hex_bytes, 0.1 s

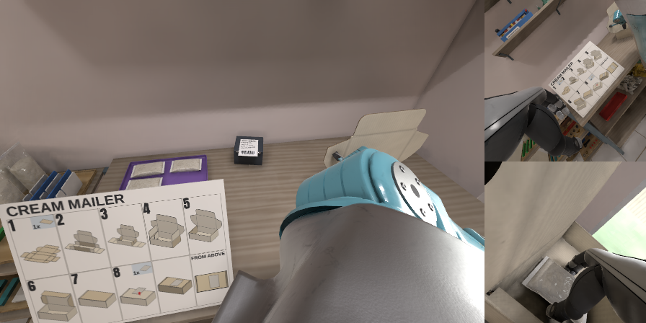R 415 545 460, -1 100 6, 98 0 20, 63, tips 14 7 124, 20 85 125, 4 84 125. L -387 262 -153, 1 99 14, 0 14 -99, 49, tips 15 -15 124, 21 -79 125, 4 -79 126. Base. Head -62 40. Camera 567, 0 64 77, 100 0 0

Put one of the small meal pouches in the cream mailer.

8008008008008008008098008008008008008008008008008008008008008008007C8800800800800800800800800800800800800800800
